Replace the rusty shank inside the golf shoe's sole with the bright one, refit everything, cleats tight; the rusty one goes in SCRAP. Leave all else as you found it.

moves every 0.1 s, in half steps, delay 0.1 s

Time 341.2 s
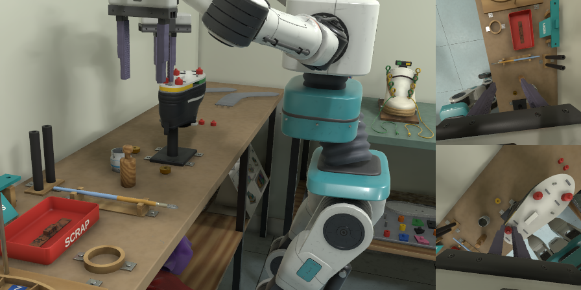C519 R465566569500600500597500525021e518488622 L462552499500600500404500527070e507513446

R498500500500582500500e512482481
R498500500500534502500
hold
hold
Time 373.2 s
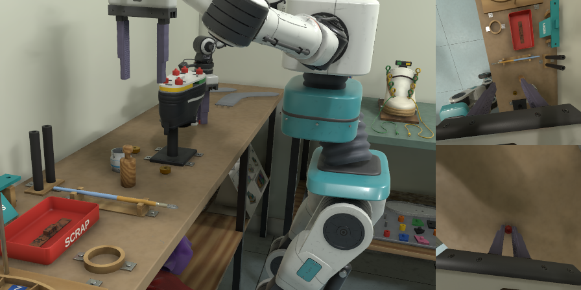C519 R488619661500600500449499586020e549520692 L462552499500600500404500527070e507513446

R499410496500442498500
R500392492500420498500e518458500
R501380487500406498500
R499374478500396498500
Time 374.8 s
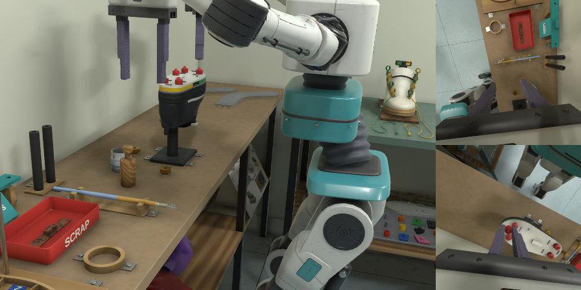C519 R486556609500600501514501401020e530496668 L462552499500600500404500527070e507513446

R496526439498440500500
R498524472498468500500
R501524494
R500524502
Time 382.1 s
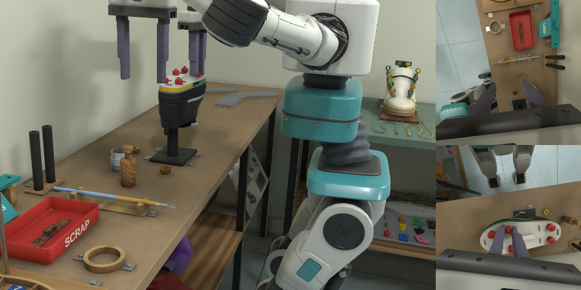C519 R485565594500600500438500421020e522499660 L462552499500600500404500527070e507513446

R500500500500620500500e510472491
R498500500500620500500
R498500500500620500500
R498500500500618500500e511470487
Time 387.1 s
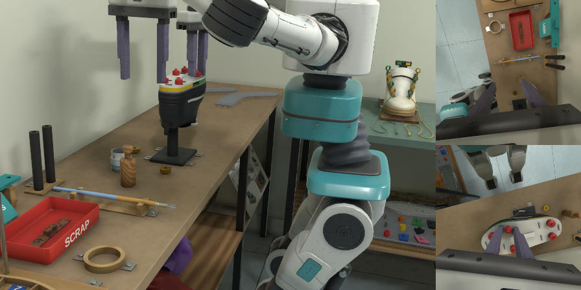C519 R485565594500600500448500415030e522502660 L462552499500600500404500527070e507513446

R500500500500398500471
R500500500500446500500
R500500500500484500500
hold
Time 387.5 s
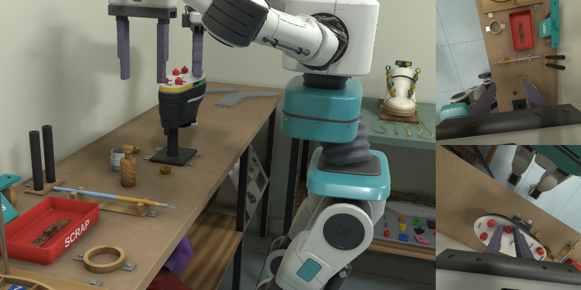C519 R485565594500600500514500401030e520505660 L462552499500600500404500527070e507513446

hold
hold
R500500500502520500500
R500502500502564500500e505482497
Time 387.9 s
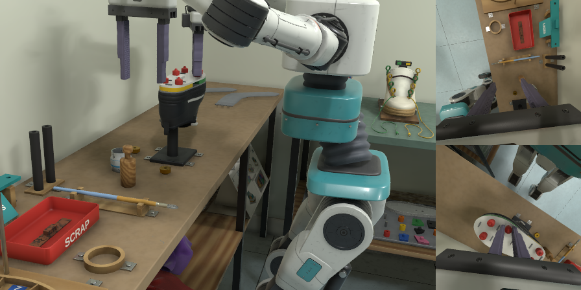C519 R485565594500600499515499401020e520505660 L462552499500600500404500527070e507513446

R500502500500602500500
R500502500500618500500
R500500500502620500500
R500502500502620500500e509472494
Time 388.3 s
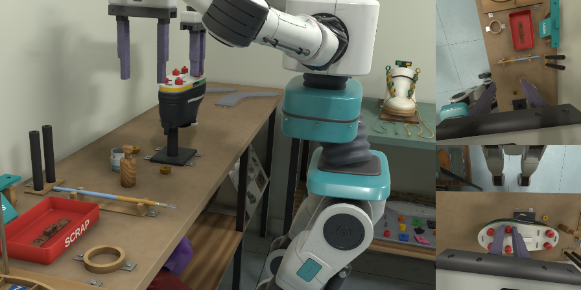C519 R485565594500600500451500413020e522501660 L462552499500600500404500527070e507513446

R500502500500618500500
R500502500500618500500
R498502500502620500500e512470489
R498500498500620500500
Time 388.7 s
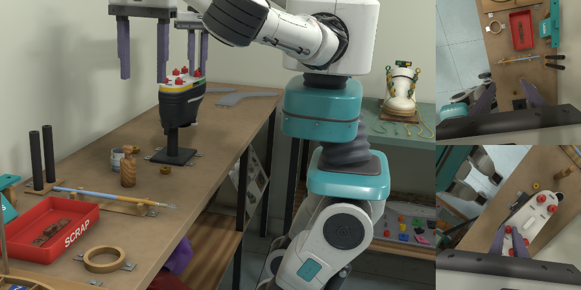C519 R485565594500600500401500483020e524496659 L462552499500600500404500527070e507513446

R498500498500620500500
R498500500500620500500
R498500500500620500500e515466484
R498500500500618500500
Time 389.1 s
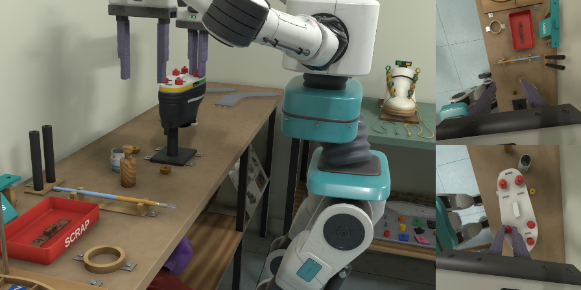C519 R486565594500600500426500567020e526490657 L462552499500600500404500527070e507513446

R496500501500618500500
R496500501500620500500
R496500501500620500500e517464476
R496500501502620502500
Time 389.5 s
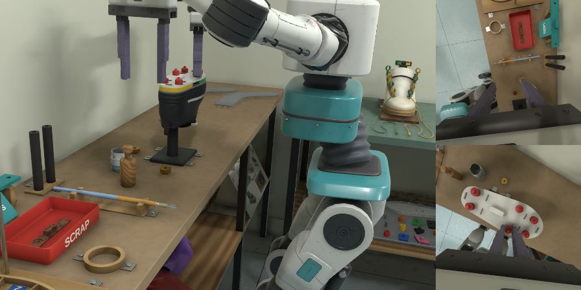C519 R486565594500600500506500600020e530483653 L462552499500600500404500527070e507513446

R496500501502620502500
R497500503502620502500
R497500503502620500500
R497500503502618500500e521464456
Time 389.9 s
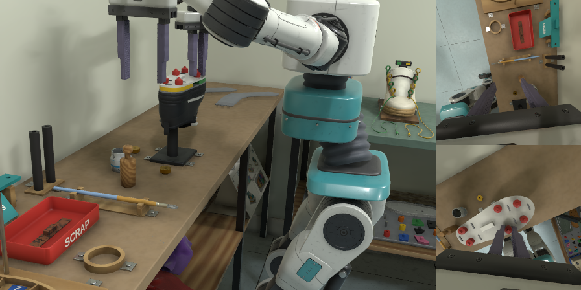C519 R486565594500600499582500557020e534475647 L462552499500600500404500527070e507513446

R497500503502600500510
R497500503502556500509
hold
hold
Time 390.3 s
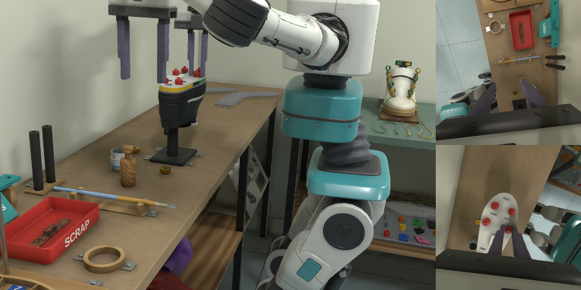C519 R485565594500600499600500492030e537470641 L462552499500600500404500527070e507513446

R502500500502480500500
R502500500500434500500
R500500500500396500500
R500502500500382500500
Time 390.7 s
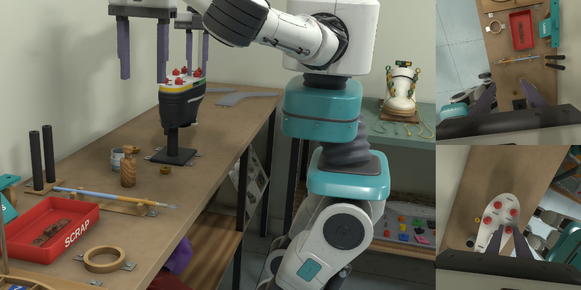C519 R485565594500600500599500513029e536471643 L462552499500600500404500527070e507513446

R500500500500382500500
R500500500500382500500
R500500500500380500500e483530524
R500500498500380500500
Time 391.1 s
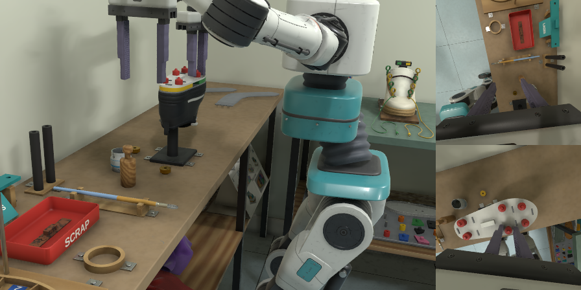C519 R485565594500600500552500585029e531479650 L462552499500600500404500527070e507513446

R500500498500382500500
R500502500500382500500
R500502502500380500500e487530517
R502500500500380500500
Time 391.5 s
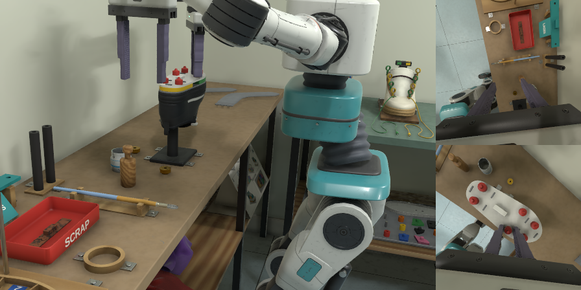C519 R485566594500600500466500594029e528486655 L462552499500600500404500527070e507513446

R502500498500382498500
R500500500500382498500
R498500500500380500500e490526509
R500500500500380500500
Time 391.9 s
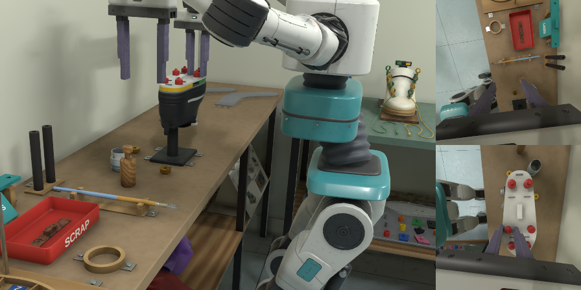C519 R485566594500600500405500532029e525493658 L462552499500600500404500527070e507513446

R502500500500380500500
R500500500500382500500e491524506
R500500500500382500500
R500500500500380500500
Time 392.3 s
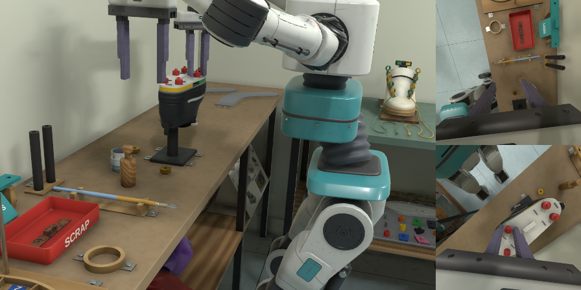C519 R485565594500600500416500446029e523499659 L462552499500600500404500527070e507513446

R500502500500380500500e492520502
R500502500500380500500
R500500500502400500500
R500500500502446500500
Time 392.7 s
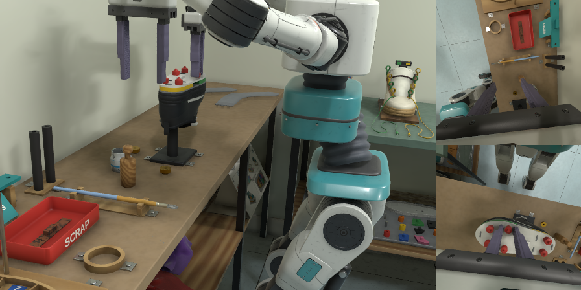C519 R485566594500600500490500400029e521504660 L462552499500600500404500527070e507513446

R500500500500484500500
hold
hold
R500500500500500500471
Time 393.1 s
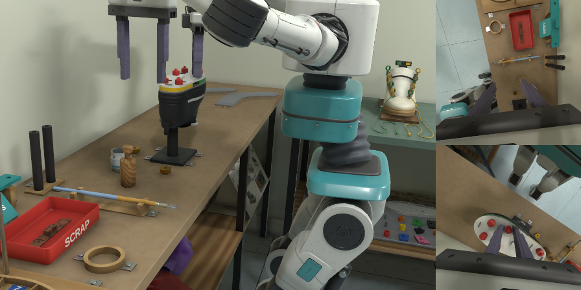C519 R485566594500600500515500401029e520505660 L462552499500600500404500527070e507513446

hold
hold
hold
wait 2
R500500500500520500500
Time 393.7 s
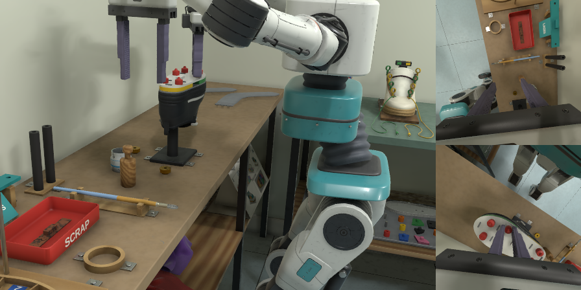C519 R485566594500600500515500401020e520505660 L462552499500600500404500527070e507513446

R500500500500566500500
R500500500500602500500e507478496
R500500500500616500500
R500500500500620500500
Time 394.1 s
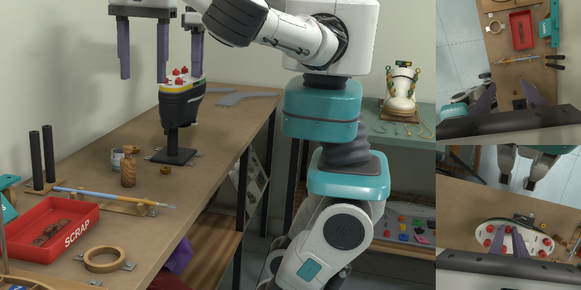C519 R485566594500600500472500404020e521503660 L462552499500600500404500527070e507513446

R500500500500620500500e509472494
R500500500500620500500
R500500500500618500500
R498500500500618500500
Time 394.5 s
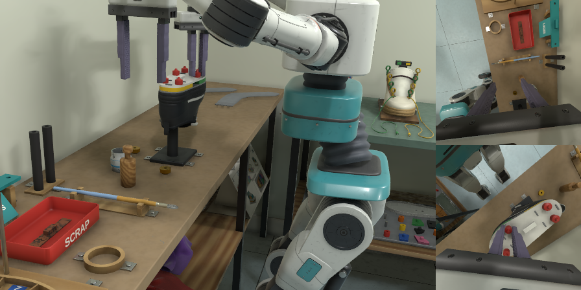C519 R485566594500600500407500463020e523497659 L462551499500600500404500527070e507513446

R498500500500620500500e512470489
R498500500500620500500
R498500500500620500500
R498500500500620500500e513468485
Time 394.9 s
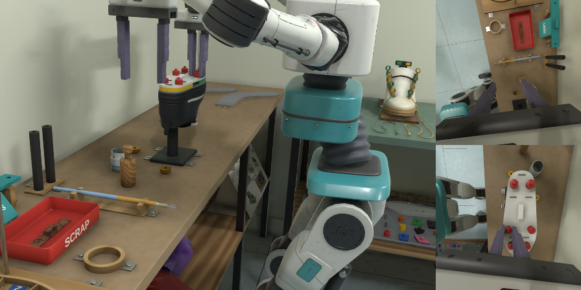C519 R486566594500600500413500549020e526492658 L462552499500600500404500527070e507513446

R498500500500620500500
R498500500500620500500
R496500501500620500500
R496500501500618500500e517464476
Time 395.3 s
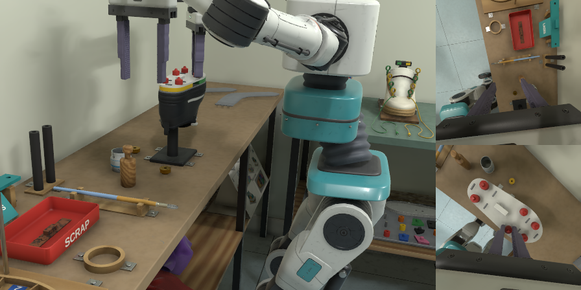C519 R486566594500600500484500599020e529485654 L462552499500600500404500527070e507513446

R496500501500620500500
R498500500502622500500
R500498500502622500500
R500498498500622500500
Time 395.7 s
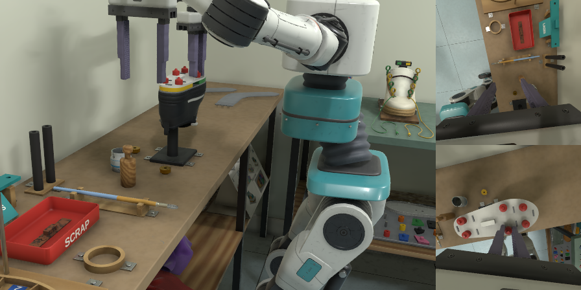C519 R485566594500600500567500575020e532478649 L462552499500600500404500527070e507513446

R500498498500622502500e524462462
R498498498500604502500
R498498498500556500500
R498498500500518500500
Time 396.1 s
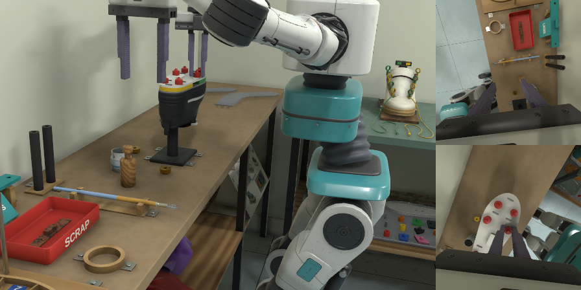C519 R486566594500600500600500500020e537471642 L462552499500600500404500527070e507513446

hold
hold
R496500501500502500510
hold
hold
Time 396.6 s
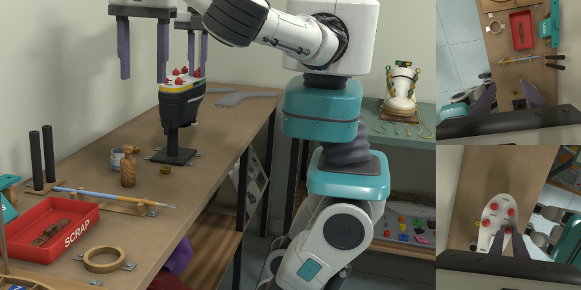C519 R486566594500600500600500492020e537470641 L462552499500600500404500527070e507513446

hold
R502490500
R502468500
R509446502500500500540
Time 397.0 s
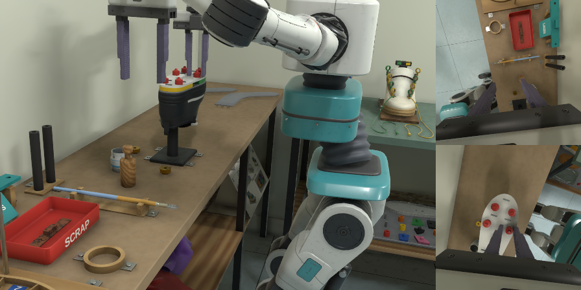C519 R485565594500600500600500491030e537470641 L462552499500600500404500527070e507513446

R528430514
R552428529
R587446548e575486575
R601468555e572508599
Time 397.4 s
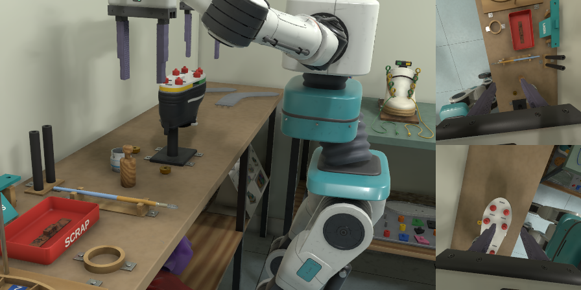C519 R491551597500600500600500491070e546465646 L462552499500600500404500527070e507513446

R587486550e560516583
R559496536
R528500516
hold
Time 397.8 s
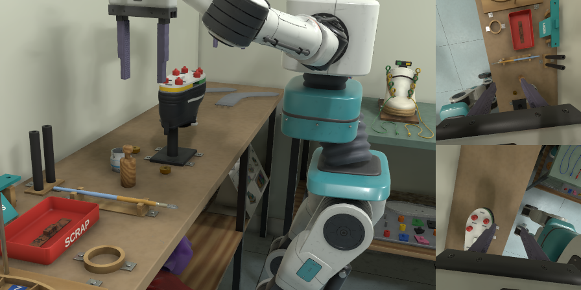C519 R509547608499600500600501491070e559467662 L462552500500600500404500527070e507513446

R500500500500500498500
hold
hold
hold
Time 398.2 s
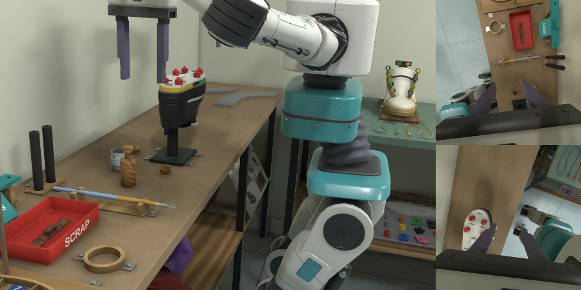C519 R510547608500600500600500491070e560467663 L462552499500600500404500527070e507513446

hold
hold
hold
hold
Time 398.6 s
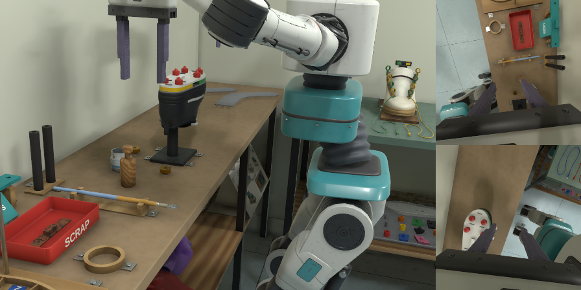C519 R510547608500600500600500491070e560467663 L462552499500600500404500527070e507513446

hold
hold
hold
hold
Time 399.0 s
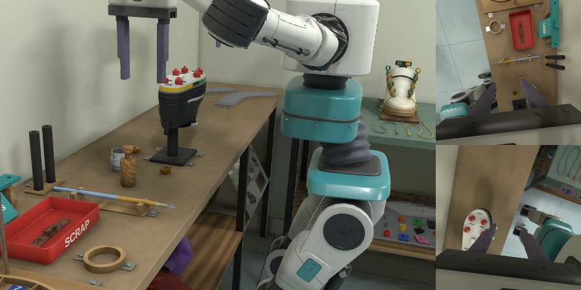C519 R510547608500600500600500491070e560467663 L462552499500600500404500527070e507513446

done
